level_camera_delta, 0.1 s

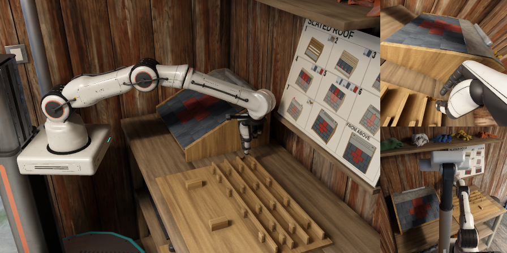R 190 856 1448, 0 100 -1, -8 0 100, 5, tips 21 48 177, 22 85 178, 9 62 106, -14 58 93, -31 56 84. Base. Camera 928, -2 46 89, 100 4 0

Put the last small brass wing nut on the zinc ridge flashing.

R499508501501497500501t500500500i500500500m500500500r500500500l501500500 B500500500
